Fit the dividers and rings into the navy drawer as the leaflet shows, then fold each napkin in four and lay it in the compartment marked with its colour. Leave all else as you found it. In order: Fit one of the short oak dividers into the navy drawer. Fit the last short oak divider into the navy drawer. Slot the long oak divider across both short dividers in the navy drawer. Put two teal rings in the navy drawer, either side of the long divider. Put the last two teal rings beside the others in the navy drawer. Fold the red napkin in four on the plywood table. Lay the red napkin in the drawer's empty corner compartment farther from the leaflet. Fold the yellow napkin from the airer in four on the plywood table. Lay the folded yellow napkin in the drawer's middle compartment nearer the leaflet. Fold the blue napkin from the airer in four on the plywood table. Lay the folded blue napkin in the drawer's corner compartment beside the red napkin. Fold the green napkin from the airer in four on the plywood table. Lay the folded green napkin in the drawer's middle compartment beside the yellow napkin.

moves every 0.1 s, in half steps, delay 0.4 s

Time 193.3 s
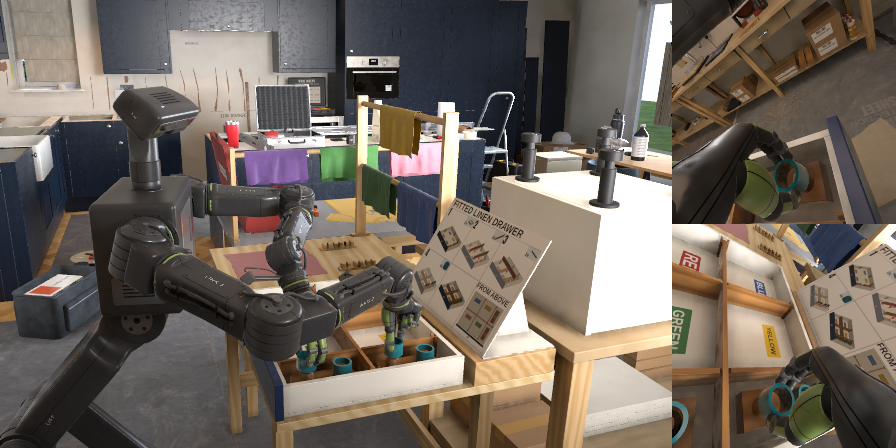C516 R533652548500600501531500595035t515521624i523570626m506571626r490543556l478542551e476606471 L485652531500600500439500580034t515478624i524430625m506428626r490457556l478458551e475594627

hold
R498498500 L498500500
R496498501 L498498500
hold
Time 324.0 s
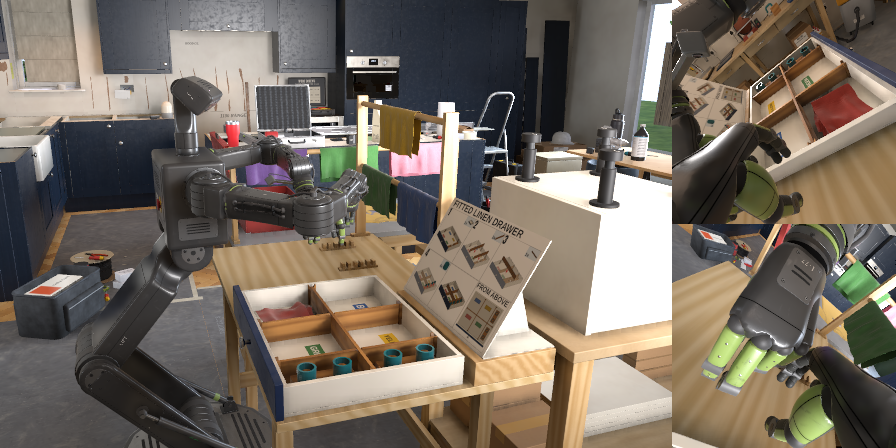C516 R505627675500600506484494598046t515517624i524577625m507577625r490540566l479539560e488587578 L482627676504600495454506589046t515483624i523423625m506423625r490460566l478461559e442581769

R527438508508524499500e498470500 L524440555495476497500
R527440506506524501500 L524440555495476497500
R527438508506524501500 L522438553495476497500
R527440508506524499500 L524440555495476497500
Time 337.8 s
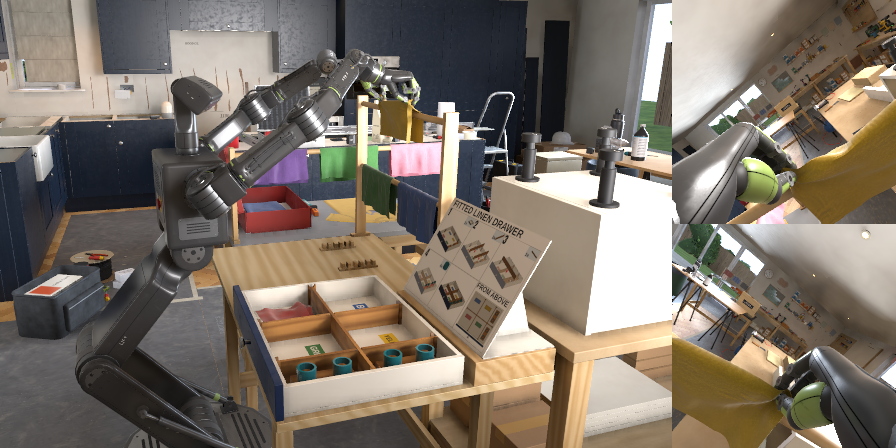C516 R556533711547587516582450527000t514546621i522554625m502551623r490543556l478542550e482540636 L538532767547587516418550473000t518458623i523446626m505455622r490457556l478458551e431544762

R459494482498500502500 L460494486500500502500
R459496480 L458496486501500504500e467490521
R459496482499500504500 L458496486499500504500e466488519
R461498481 L458500486
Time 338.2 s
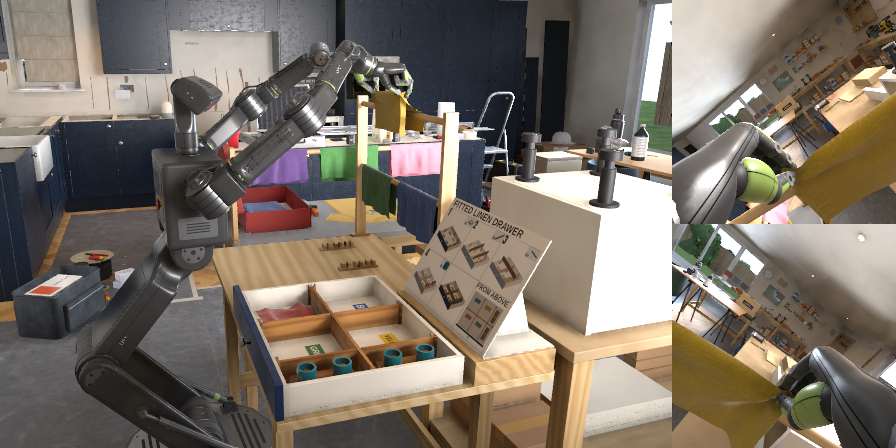C516 R549529709547587516583451527000t514546621i518556626m502551623r490543556l478542550e481537632 L531528765547587515418549472000t518458623i523446626m505455622r490457556l478458551e426541765

R461502481499500504500 L460504488499502504500
R461508483499500506500 L460508488499500506500
R463512483499500508500 L462512485497500508500
R463516483497500508500 L462514485497500508500
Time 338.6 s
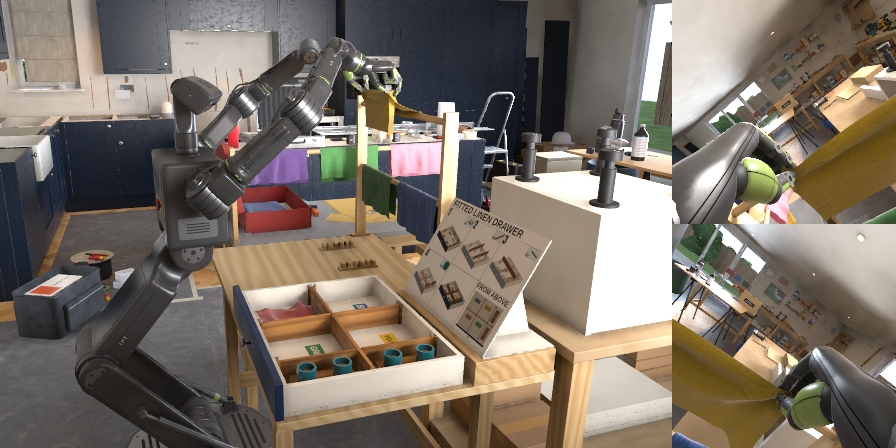C516 R540527705545588515583452528000t514546621i518556626m502551623r490543556l478542550e479534626 L522527762545588515417548472000t518458623i523446626m505455622r490457556l478458551e420540770

R463518483497500507500 L464518487497500508500
R464518485497500507500 L464520487499500508500
R470516486497500508500 L470518488499500506500
R476516489e492494489 L475514492499500506500
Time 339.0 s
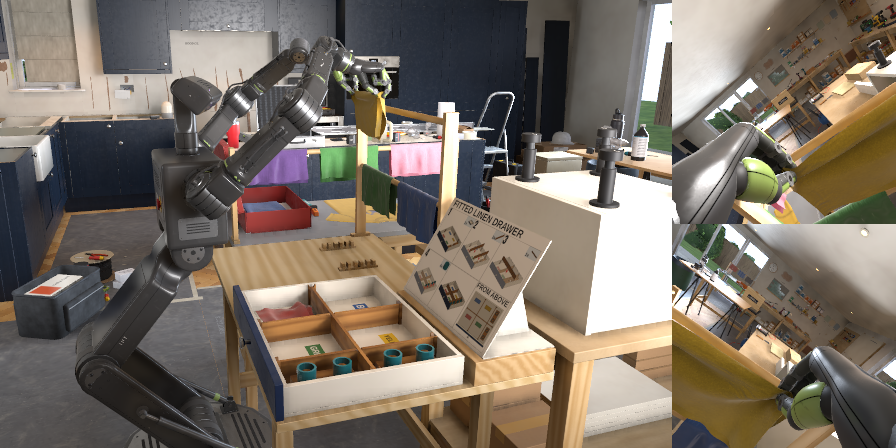C516 R532529702541590514586457528000t514546621i518556626m502551623r490543556l478542550e479533621 L513529760541590514415544472000t518457623i523446626m505455622r490457556l478458551e415540773

R482514490499500504500 L481512493499500506500e484496504
R485510492499500504500 L485510492499500504500
R491506493 L491506495
hold
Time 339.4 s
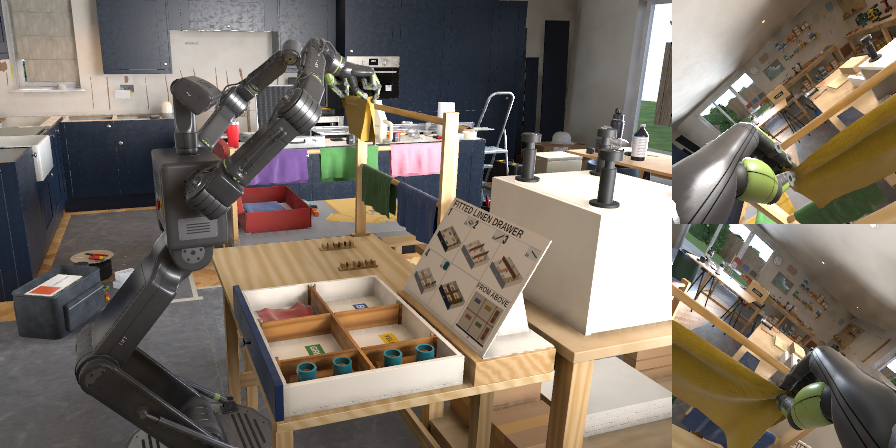C516 R525533700537592512587461529000t514546621i518556626m502551623r490543556l478542550e478533618 L506532758537592513413539471000t518457623i523446626m505455622r490457556l478458551e411541776

hold
hold
hold
hold
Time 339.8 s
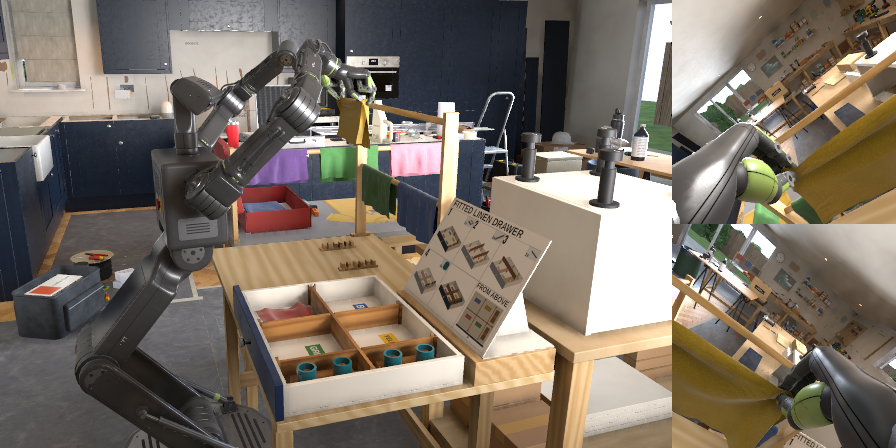C516 R522534699536593512588462529000t514546621i518556626m502551623r490543556l478542550e478532616 L503533757536593512412538471000t518457623i523446626m505455622r490457556l478458551e409540777

hold
hold
hold
hold
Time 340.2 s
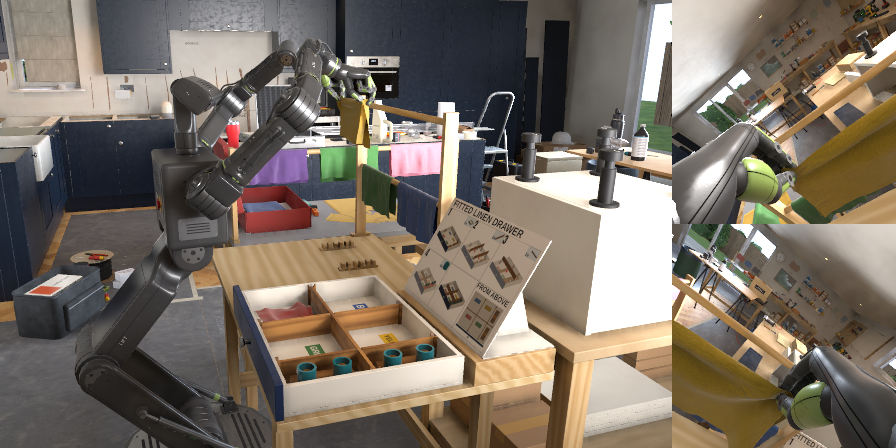C516 R522534699536593512588462529000t514546621i518556626m502551623r490543556l478542550e478532616 L503533757536593512412538471000t518457623i523446626m505455622r490457556l478458551e409540777

hold
hold
hold
hold
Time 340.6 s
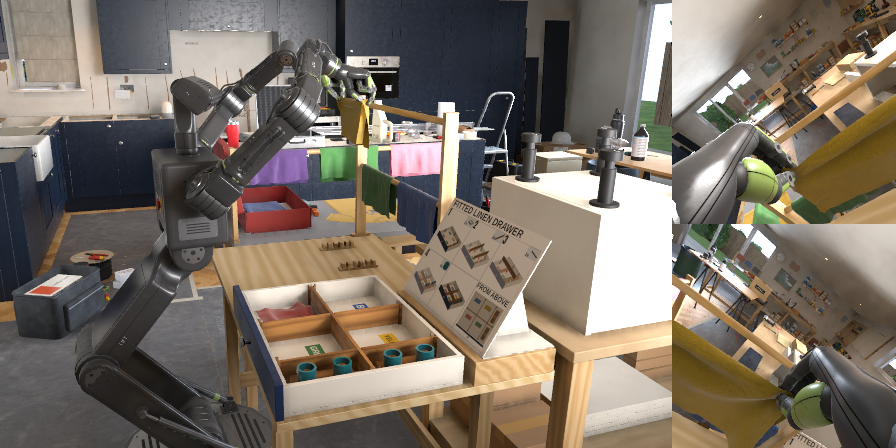C516 R522534699536593512588462529000t514546621i518556626m502551623r490543556l478542550e478532616 L503533757536593512412538471000t518457623i523446626m505455622r490457556l478458551e409540777

hold
hold
hold
hold
